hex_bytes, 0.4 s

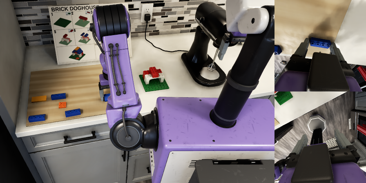R 392 469 702, 0 100 0, 100 0 4, 94. L -73 770 761, 0 100 0, 97 0 25, 75. Base. Camera 795, 5 69 72, 100 -7 0

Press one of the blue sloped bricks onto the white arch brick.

8008008008008008000008077FF80A80080080033F800800800
